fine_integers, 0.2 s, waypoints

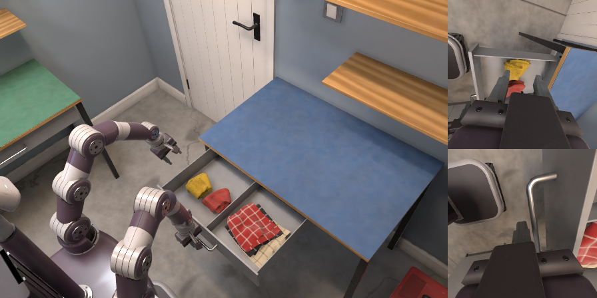R 371 -40 673, 5 0 -100, 100 0 5, 0. L 543 245 845, 31 0 -95, 95 0 31, 52. Base. Camera 68 -708 2066, 40 51 -76, 71 -70 -9
37070,-4018,67309,21936,21959,489,0,54345,24458,84499,20481,20520,3205,5163,0,0,0

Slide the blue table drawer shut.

37435,-3961,67336,21934,21956,492,0,54359,24457,84491,20483,20521,3205,5163,-10,3,0
